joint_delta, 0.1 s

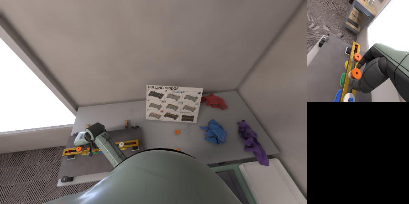R joints -56 5 103 22 -78 -37, 290 461 131, 1 0 -100, -6 100 0, 24, tips 19 26 148, 20 86 150, 8 52 89, -13 48 80. Torso joints 836. Base. Head 10 53. Camera 104 13 948, 60 10 -80, 17 -98 0

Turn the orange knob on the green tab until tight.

R530546441591423321501t500500500i500499500m500500500r500500500 B500500500 E499500
